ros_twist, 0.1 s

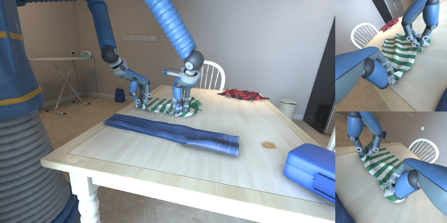R 791 -272 25, 2 5 -100, 45 89 6, 0, tips 27 75 192, 37 91 198, 8 87 196, -22 90 194. L 655 -81 26, 6 1 -100, -98 -20 -6, 0, tips 30 -69 193, 37 -95 199, 7 -95 199, -22 -93 194. Camera 257 -1018 325, 50 80 -32, 85 -52 5

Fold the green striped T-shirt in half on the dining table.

right_twist: {linear: {x: 0.001, y: 0.002, z: 0.011}, angular: {x: 0.00, y: 0.00, z: 0.00}}
right_gripper: {position: 0.000}
right_thumb: {thumb_x: 0.000, thumb_y: 0.000, thumb_z: 0.000}
right_index: {index_x: -0.003, index_y: -0.012, index_z: 0.003}
right_middle: {middle_x: 0.000, middle_y: 0.000, middle_z: 0.000}
right_ring: {ring_x: 0.000, ring_y: 0.000, ring_z: 0.000}
left_twist: {linear: {x: 0.006, y: -0.005, z: 0.014}, angular: {x: 0.00, y: 0.00, z: 0.00}}
left_gripper: {position: 0.000}
left_thumb: {thumb_x: 0.000, thumb_y: 0.000, thumb_z: 0.000}
left_index: {index_x: 0.000, index_y: 0.000, index_z: 0.000}
left_middle: {middle_x: 0.000, middle_y: 0.000, middle_z: 0.000}
left_ring: {ring_x: 0.000, ring_y: 0.000, ring_z: 0.000}
